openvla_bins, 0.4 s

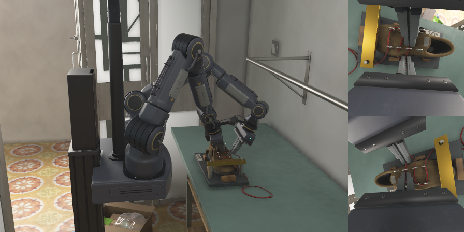R 212 141 1701, 36 68 63, 3 67 -74, 2. L 264 156 1714, -45 82 36, -18 -48 86, 3. Base. Camera 1535, 0 -95 -30

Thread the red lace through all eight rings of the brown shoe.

128 127 128 128 114 124 0 127 125 127 128 128 128 1 128 128 128
